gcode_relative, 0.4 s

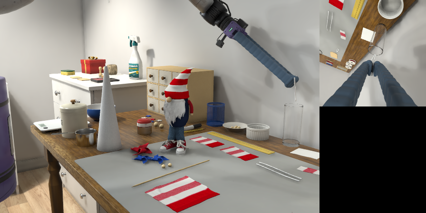R 1041 -334 239, 23 -75 -62, 91 39 -12, 3. Camera 5 -1072 391, 53 82 -20, 84 -54 -1

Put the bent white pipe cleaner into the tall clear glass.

G91 G1 X-1.3 Y0.6 Z-4.9 A0.0 B0.0 C0.0 S0.0
